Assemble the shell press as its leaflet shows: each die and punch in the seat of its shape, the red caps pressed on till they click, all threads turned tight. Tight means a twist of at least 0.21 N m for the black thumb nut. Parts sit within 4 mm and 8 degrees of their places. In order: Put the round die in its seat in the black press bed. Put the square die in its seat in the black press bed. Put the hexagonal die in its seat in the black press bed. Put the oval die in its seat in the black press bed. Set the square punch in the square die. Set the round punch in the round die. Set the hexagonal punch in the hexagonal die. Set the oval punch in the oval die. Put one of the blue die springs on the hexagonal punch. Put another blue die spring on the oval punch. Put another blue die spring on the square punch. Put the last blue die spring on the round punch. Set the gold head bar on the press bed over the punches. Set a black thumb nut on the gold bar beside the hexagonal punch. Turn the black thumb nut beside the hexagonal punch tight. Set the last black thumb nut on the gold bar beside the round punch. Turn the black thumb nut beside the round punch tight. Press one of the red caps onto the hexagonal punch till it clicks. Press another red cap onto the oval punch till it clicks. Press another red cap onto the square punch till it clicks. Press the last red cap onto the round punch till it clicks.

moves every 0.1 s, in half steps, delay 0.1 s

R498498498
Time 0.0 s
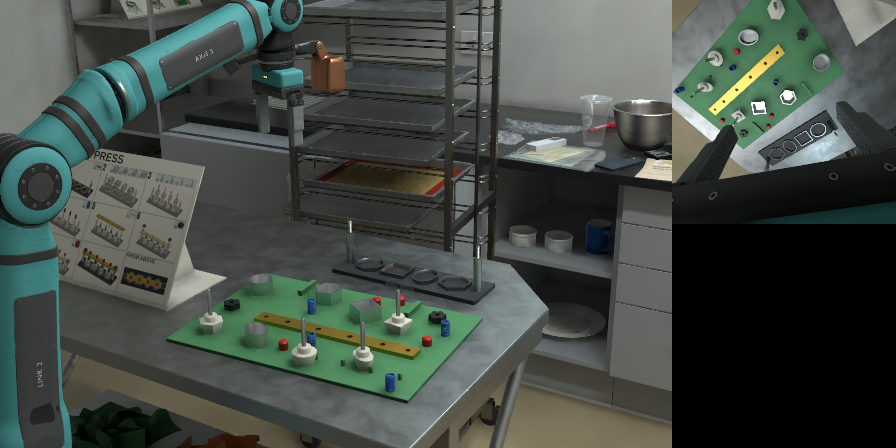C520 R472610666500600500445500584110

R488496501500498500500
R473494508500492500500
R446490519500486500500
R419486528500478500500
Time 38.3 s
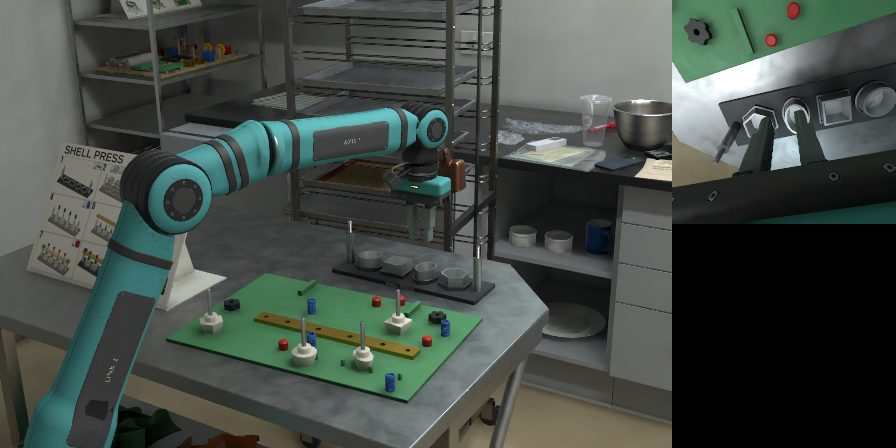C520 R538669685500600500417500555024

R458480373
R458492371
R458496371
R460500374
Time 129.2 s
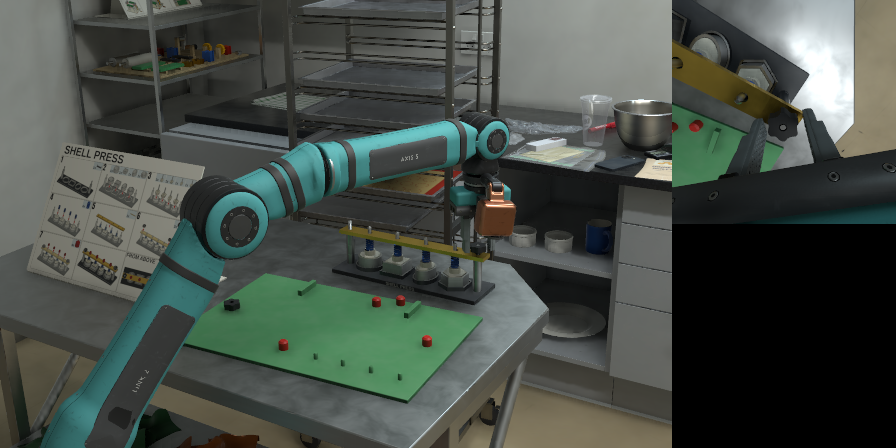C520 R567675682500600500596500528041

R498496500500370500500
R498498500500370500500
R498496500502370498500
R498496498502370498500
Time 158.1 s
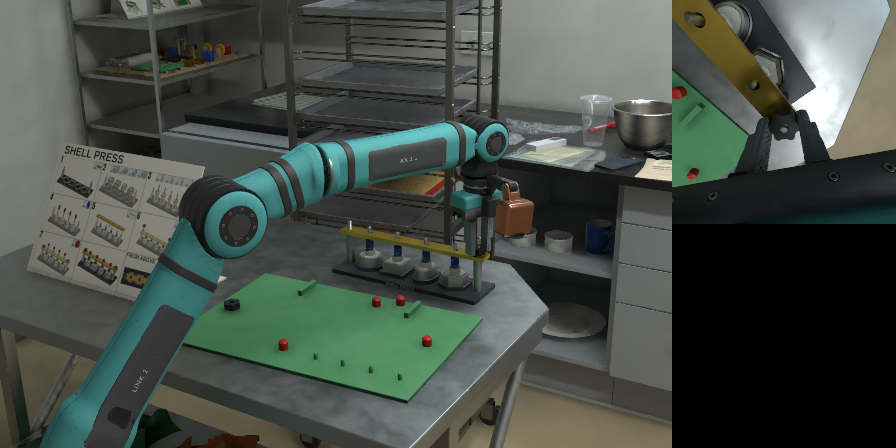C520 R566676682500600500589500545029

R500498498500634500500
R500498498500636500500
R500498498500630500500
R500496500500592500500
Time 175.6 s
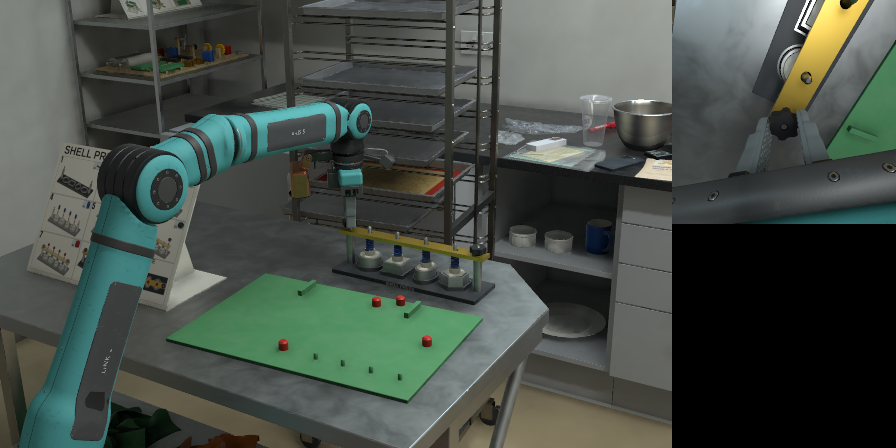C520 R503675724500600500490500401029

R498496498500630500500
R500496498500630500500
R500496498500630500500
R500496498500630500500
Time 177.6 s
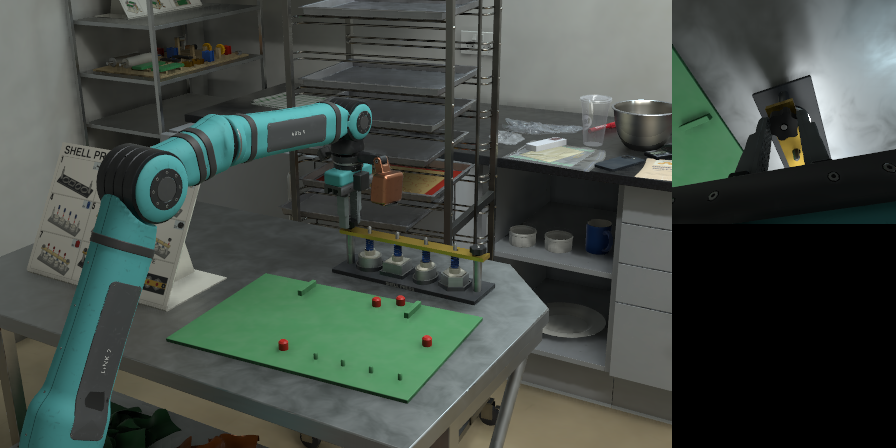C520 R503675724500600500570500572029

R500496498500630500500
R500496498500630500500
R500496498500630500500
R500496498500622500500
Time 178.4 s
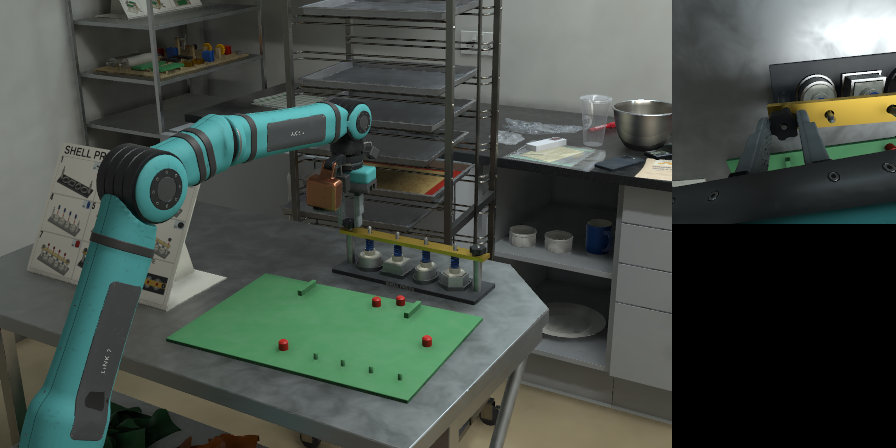C520 R503675724500600500590500456029

hold
R500496498500500500512
hold
hold
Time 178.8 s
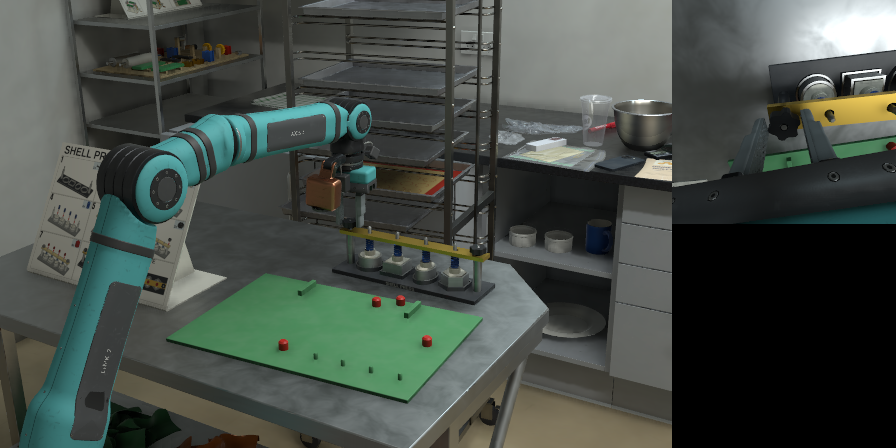C520 R503675724500600500589500455041

hold
R498498496500492500500
R498498496500456500500
R500498496500414500500
R500496498500384500500
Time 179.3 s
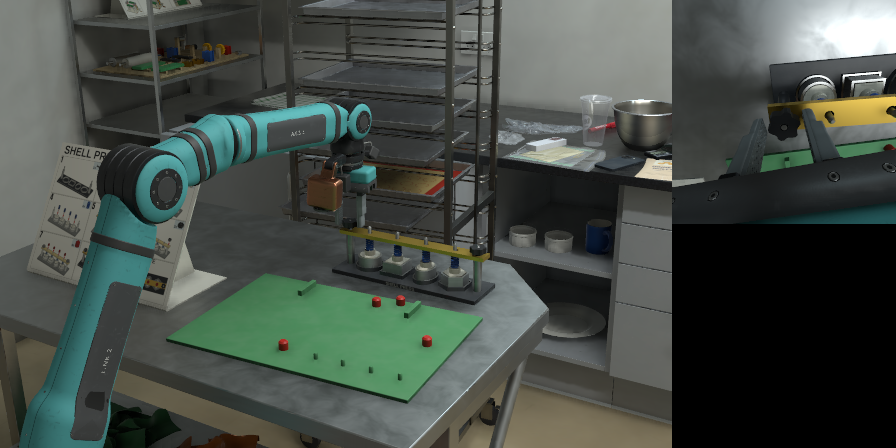C520 R503675724500600500592500462041

R500496498500374500500
R498496498500372500500
R498496498500370500500
R500496498500370500500
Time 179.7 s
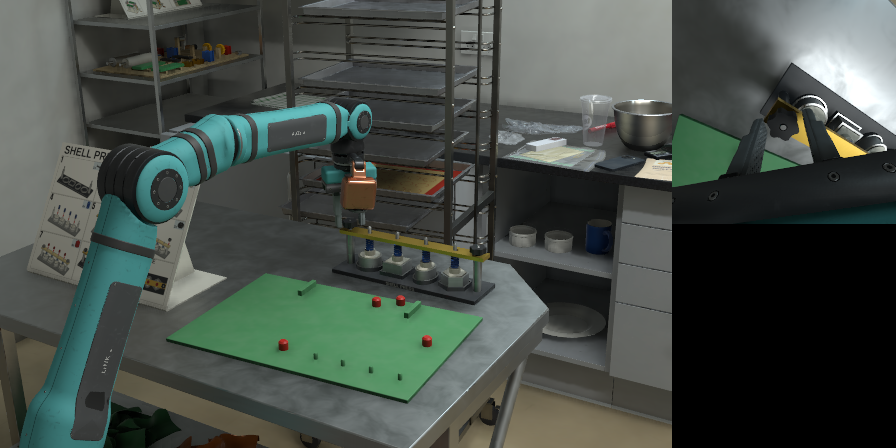C520 R503675724500600500591500541041

R500498498500370500500
R500498498500370500500
R498498498502370500500
R498496498502370500500
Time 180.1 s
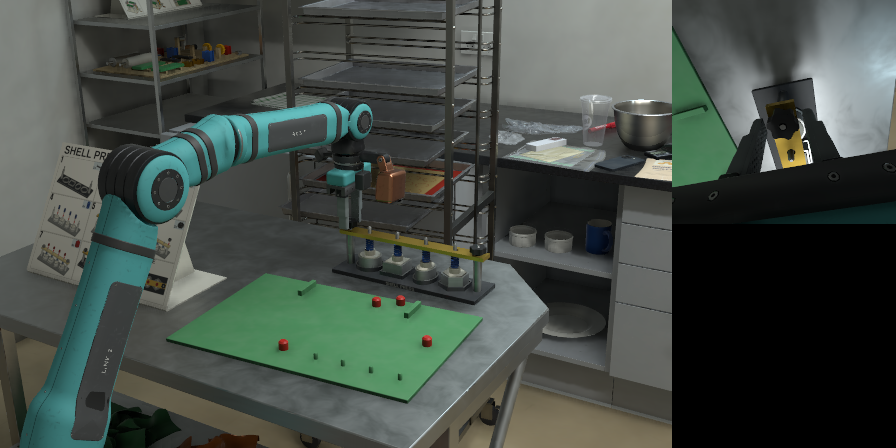C520 R503675724500600499545501589041

R498496496502372500500
R500496496500372500500
R500496498500370500500
R500498498502370500500
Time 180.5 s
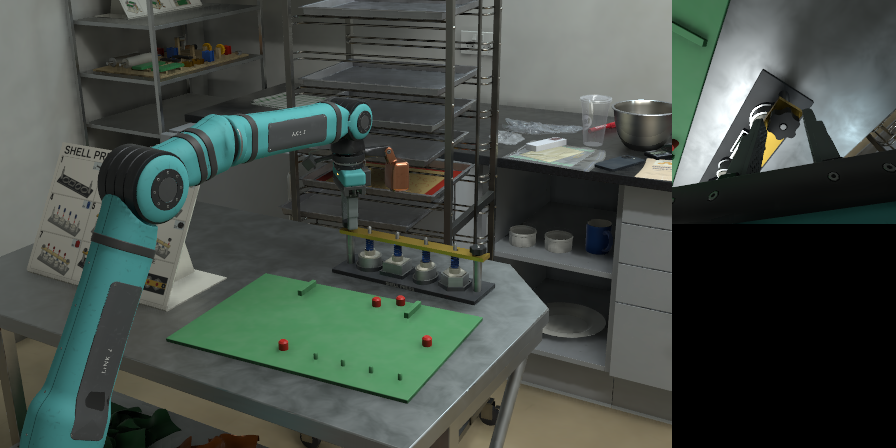C520 R503675724500600499460500592041

R498498498502370500500
R498496496502370500500
R498496498500370500500
R500496498500370500500
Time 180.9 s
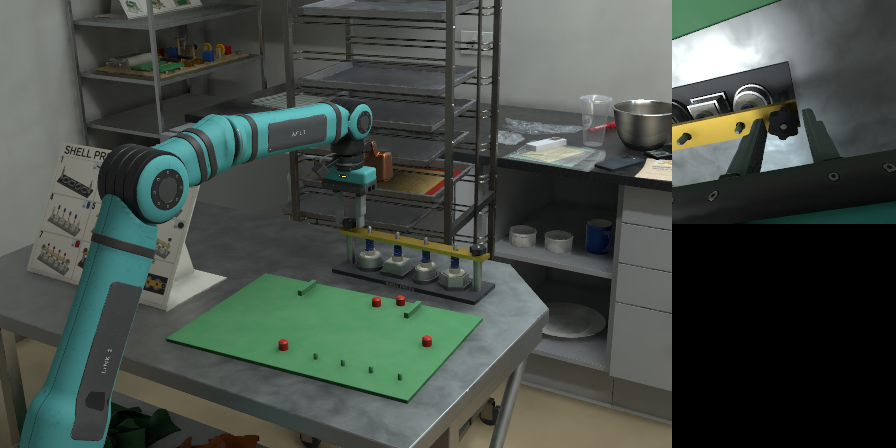C520 R503675724500600500411500545041

R500498498500372500500
R500496496502372500500
R498496496502370500500
R498496496500370500500
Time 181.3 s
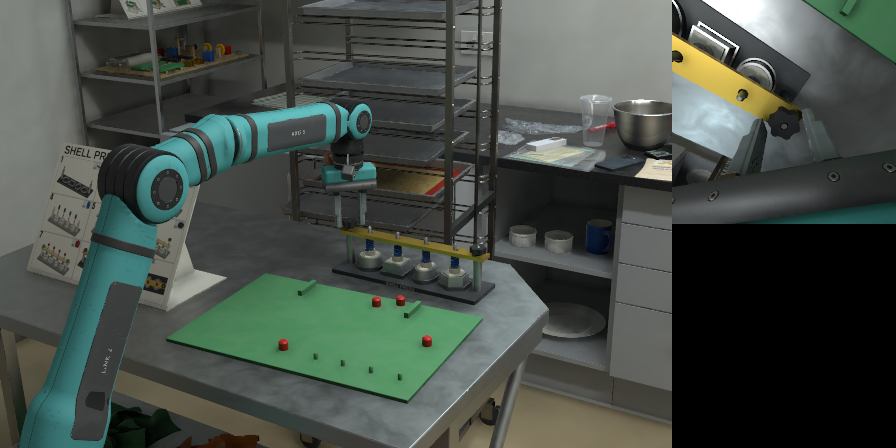C520 R503675724500600500408500461041

R500498498500370500500
R500498498500370500500
R500498498500370500500
R498496498500370500500
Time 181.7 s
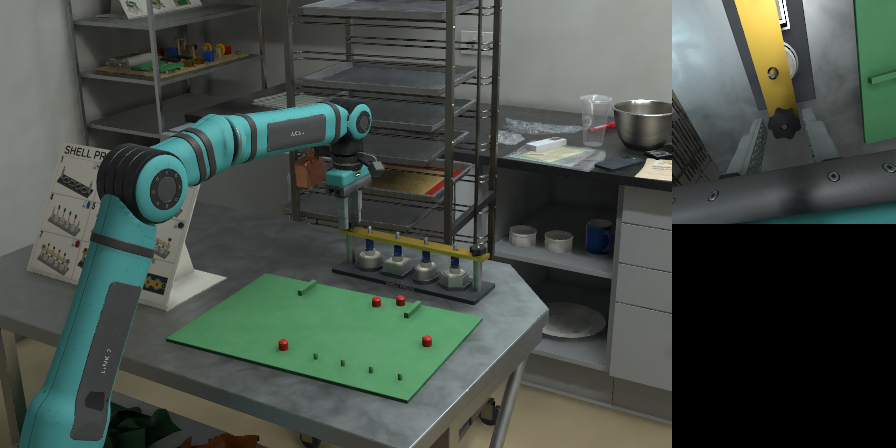C520 R503675724500600500463500407041

R498496498498372500500
R500496498498372500500
R500498496500378500500
R500498496500414500500
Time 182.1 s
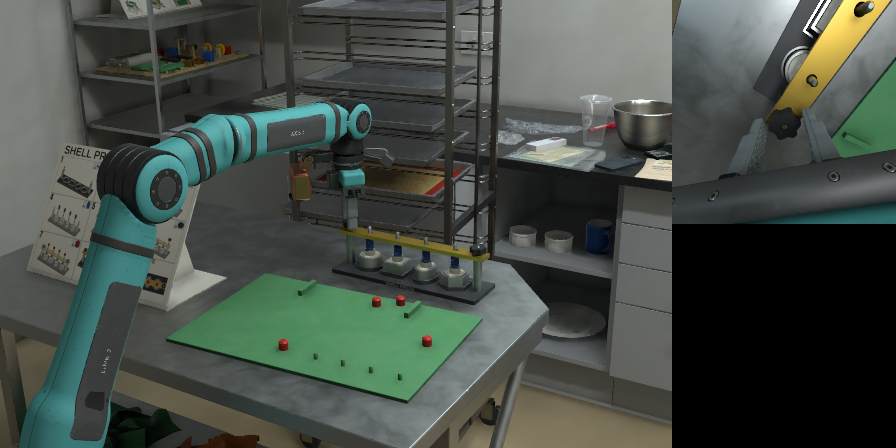C520 R503675724500600500529500404041

R498496496500454500500
R498496498
R498496498500498500460
hold
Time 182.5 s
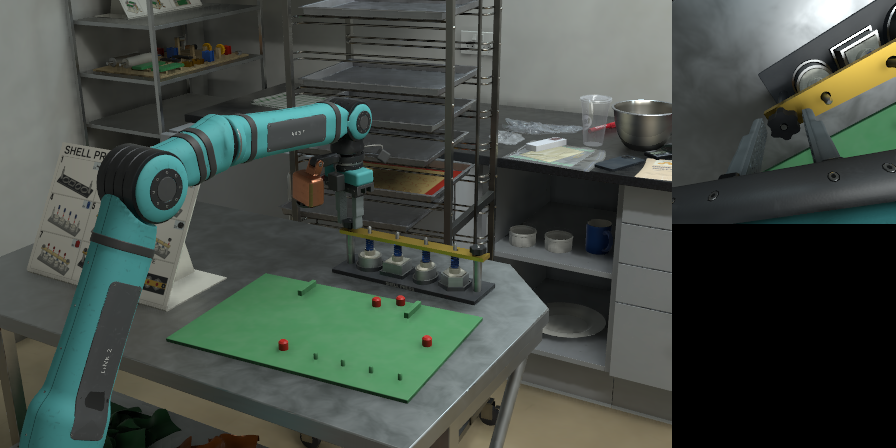C520 R503675724500600500564500423041

hold
hold
R500496498500508500500
R500496498500544500500
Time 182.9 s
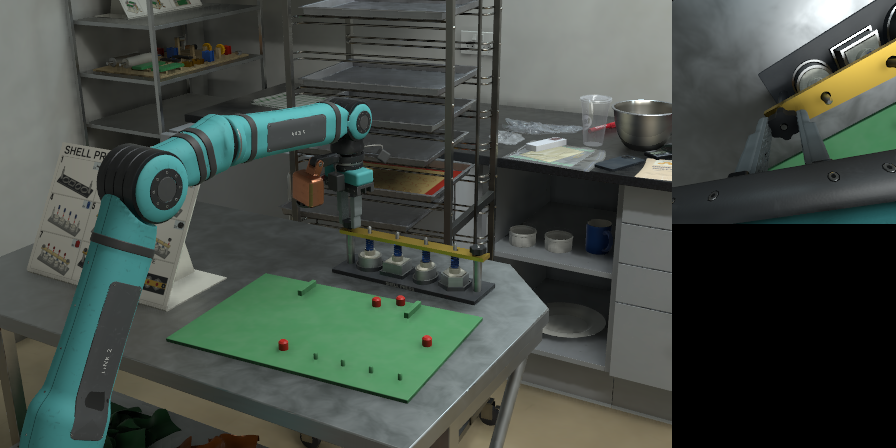C520 R503675724500600500563500422029

R500498498500584500500
R500498498500614500500
R500498498500626500500
R500498498500630500500
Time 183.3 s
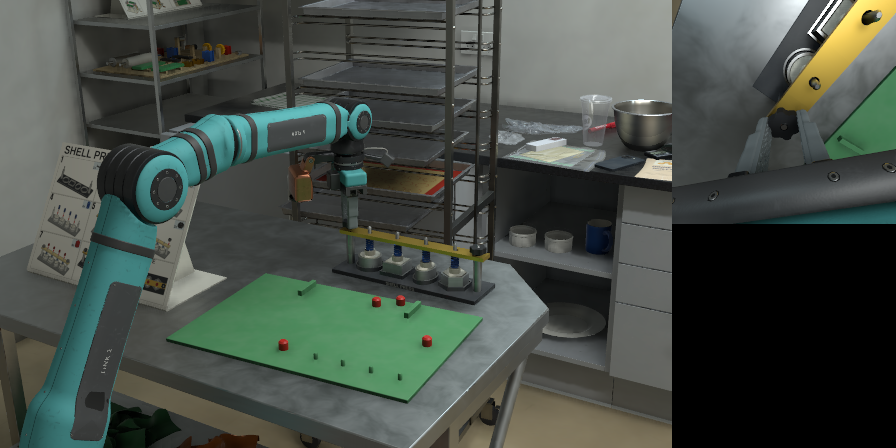C520 R503675724500600500519500402029

R500498498500630500500
R500498498500630500500
R500498498500630500500
R500498498500630500500
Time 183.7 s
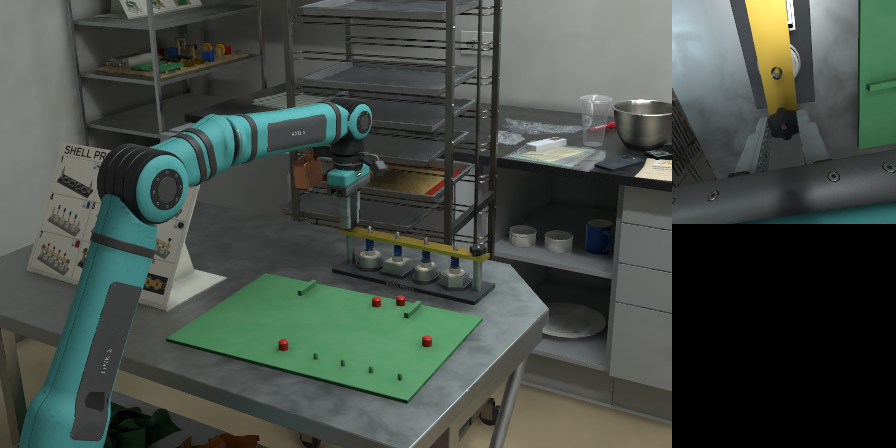C520 R503675724500600500436500423029

R500498498500630500500
R500498498500630500500
R500498500500630500500
R500498500500628500500
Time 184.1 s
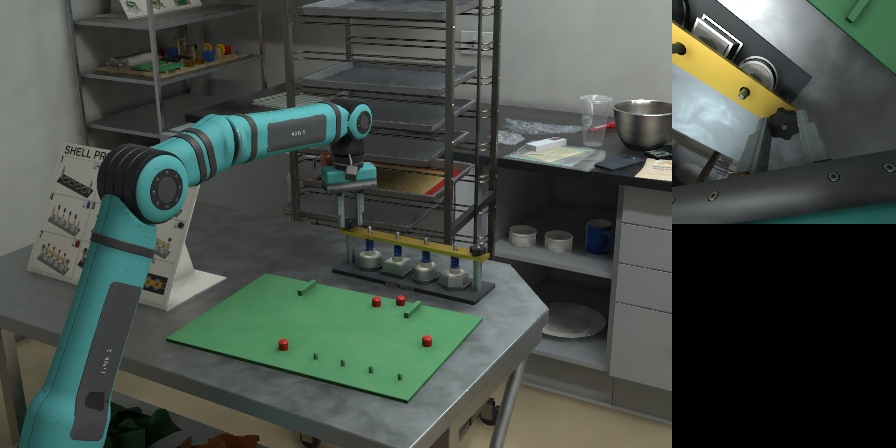C520 R503675724500600500402500481029

R500496500500628500500
R500496498500630500500
R500498498500630500500
R500498498500630500500
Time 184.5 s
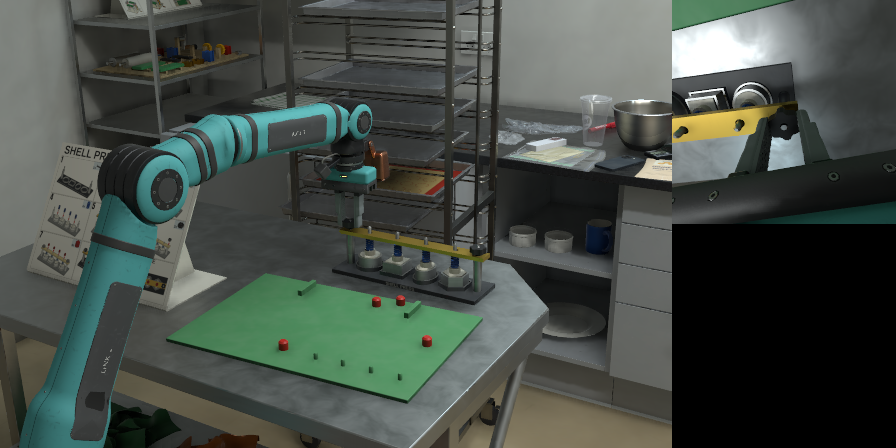C520 R503675724500600500423500563029

R500498498500630498500
R500498498500630498500
R500498498500630500500
R500498498500630500500
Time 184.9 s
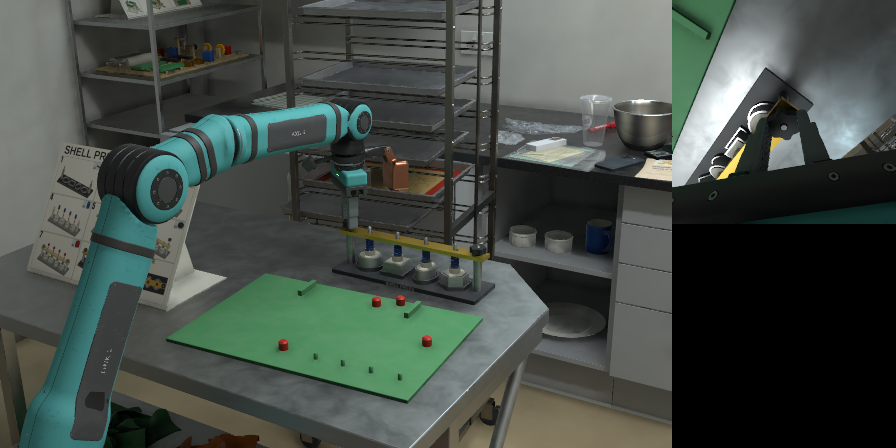C520 R503675724500600500490500599029

R500498498500630500500
R500498498500630498500
R500498498500630500500
R500498498500630500500
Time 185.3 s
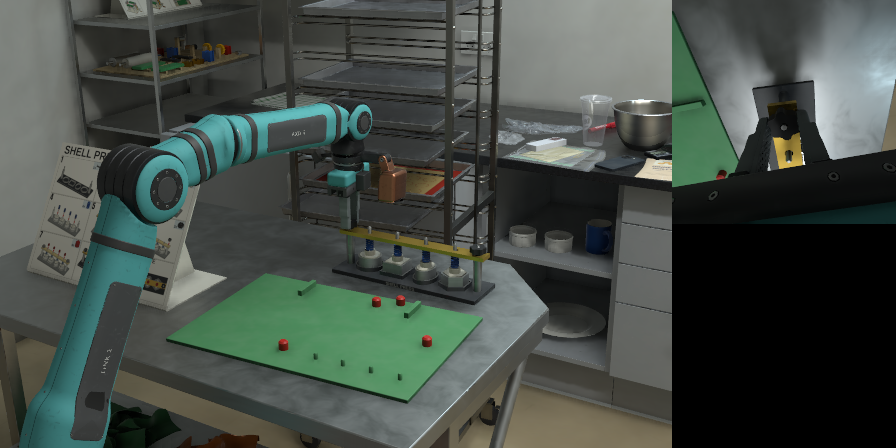C520 R503675724500600500555500584029

R500498498500628500500
R500498498500628500500
R500498498500630500500
R500498498500630500500
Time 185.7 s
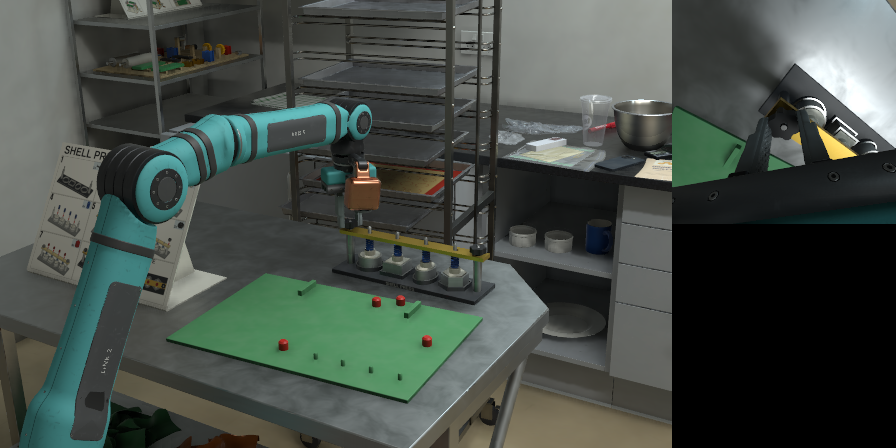C520 R503675724500600500599500512029

R500498498500622500500
R500498498500586500500
R500496498500546500500
hold
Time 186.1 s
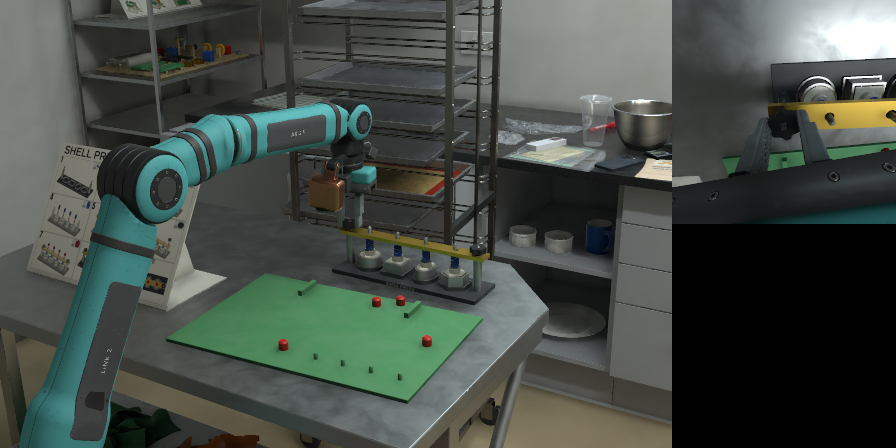C520 R503675724500600500590500456029

hold
hold
R500496498500498500512
hold
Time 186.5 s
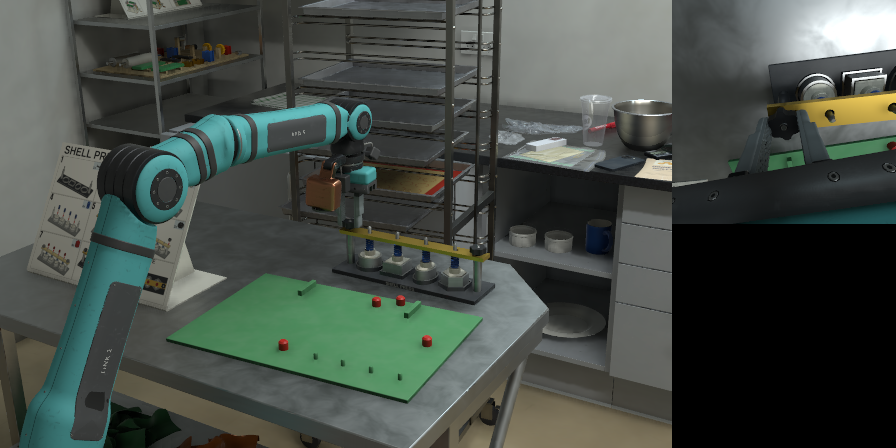C520 R503675724500600500589500455030

hold
hold
R498498496500492500500
R498498496500456500500
R500498498500416500500
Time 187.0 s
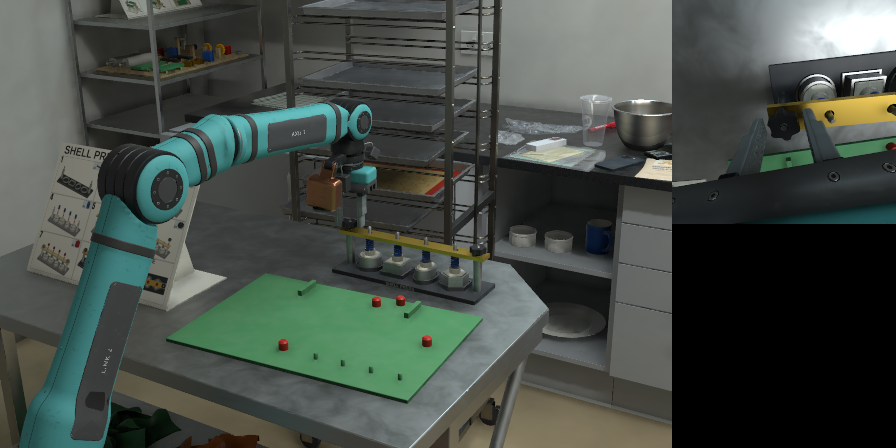C520 R503675724500600500591500458041

R500496498502386500500
R500496498502374500500
R498496498500370500500
R498496498500370498500
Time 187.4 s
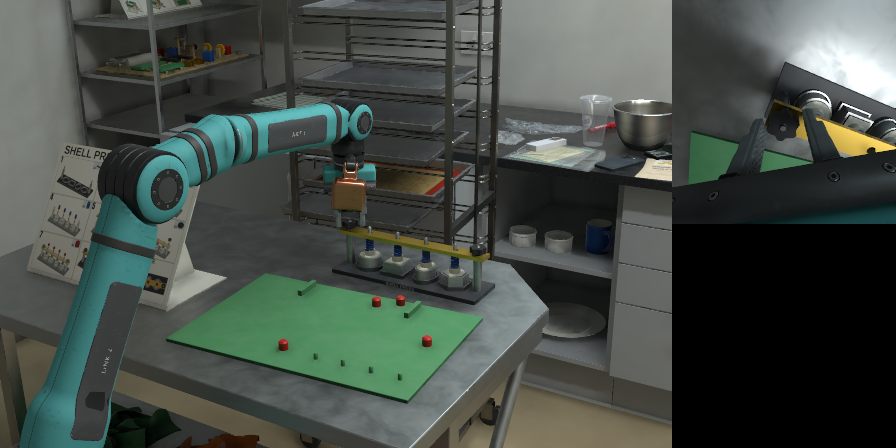C520 R503675724500600500598500522041

R498498498500370498500
R500498496500370500500
R500496496500370500500
R500496498500370500500
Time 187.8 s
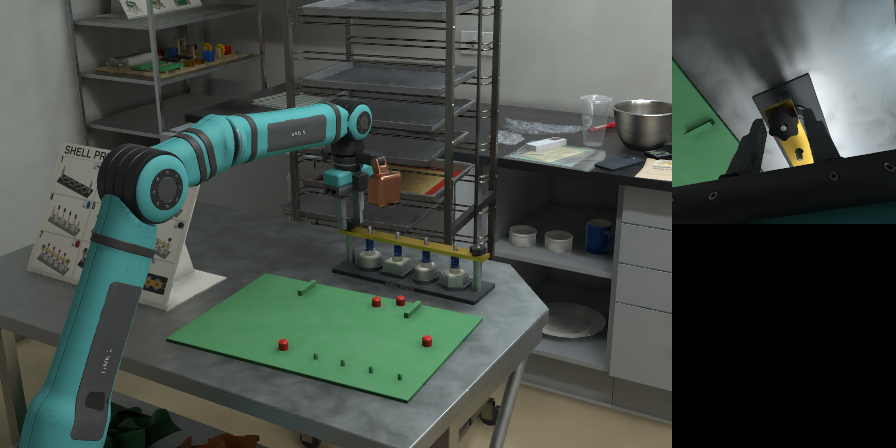C520 R503675724500600500561500579041

R498496498502370500500
R498496498502370500500
R500498498502372500500
R500498498500372500500
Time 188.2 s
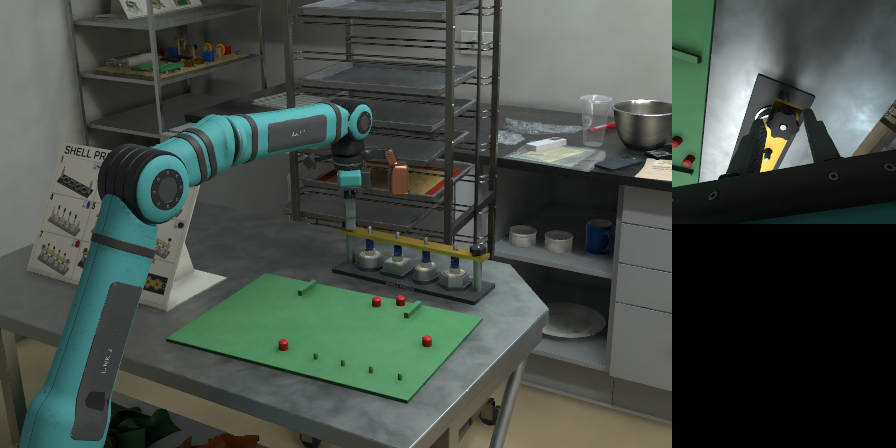C520 R503675724500600500478500598041

R500498498500372500500
R498496498500370500500
R498496496502370500500
R498496496502370500500
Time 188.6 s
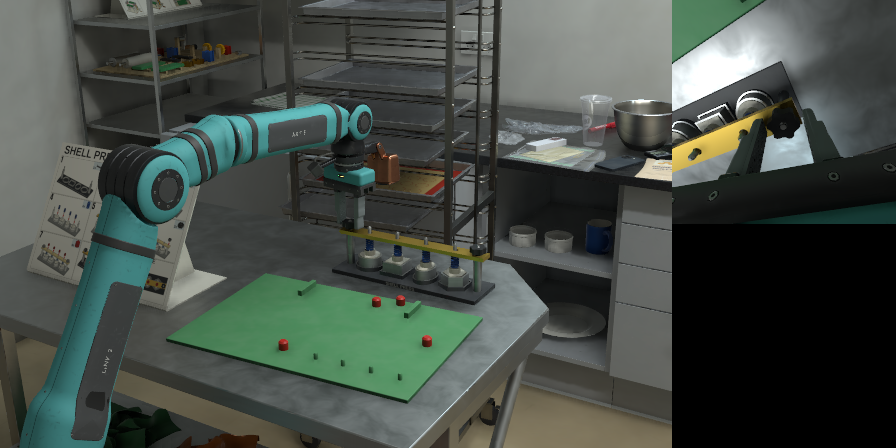C520 R503675724500600499422500562041

R500496496502370500500
R500496498500370500500
R500498498500370500500
R498498498500370500500
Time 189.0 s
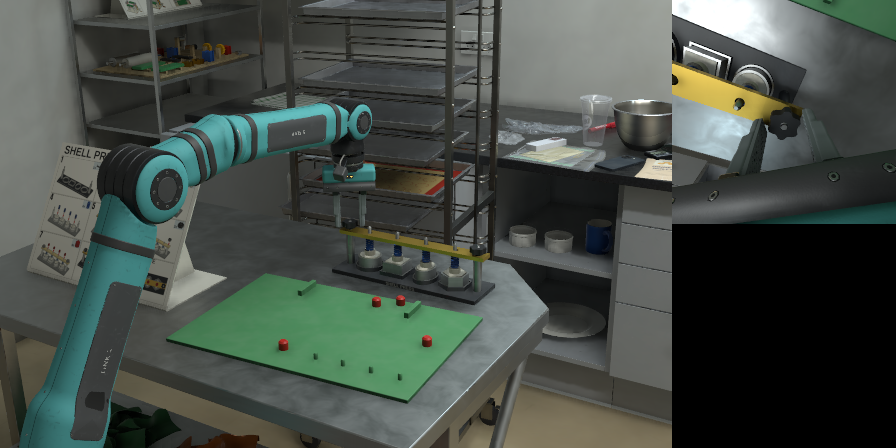C520 R503675724500600500402500479041

R498498498500370500500
R498496498500372500500
R500496498500372500500
R500496496500370500500
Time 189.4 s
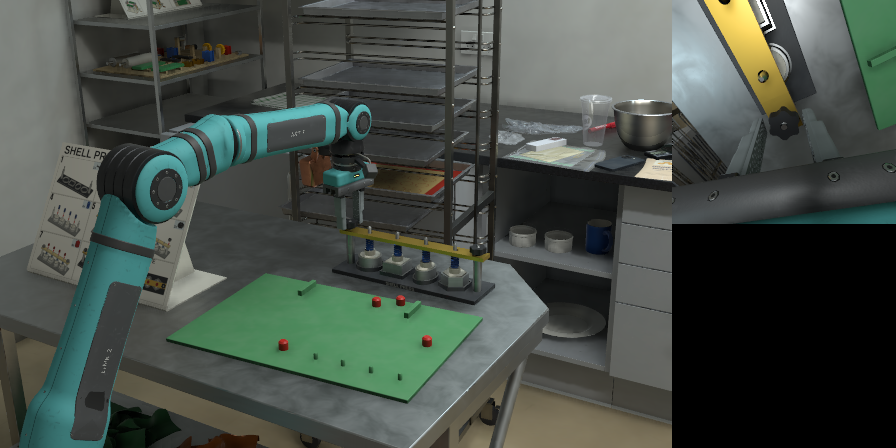C520 R503675724500600500445500416041

R500496496500370500500
R500496496500370500500
R500498498500370500500
R500498498498378500500
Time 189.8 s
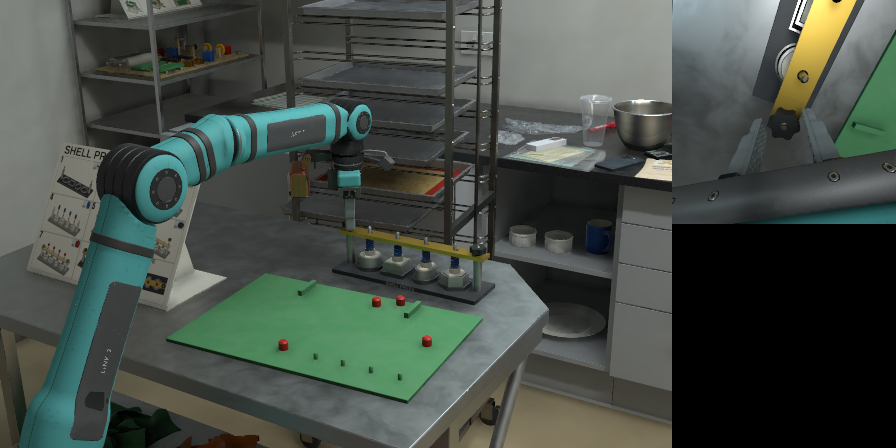C520 R503675724500600500520500402041

R498498498498414500500
hold
R498496498500486500500
R500496498500498500460
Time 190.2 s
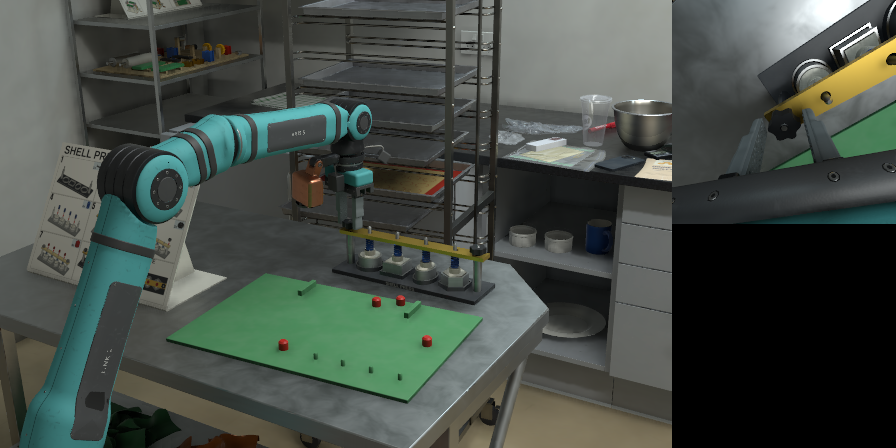C520 R503675724500600500563500422041

hold
hold
hold
R498498498500508500500
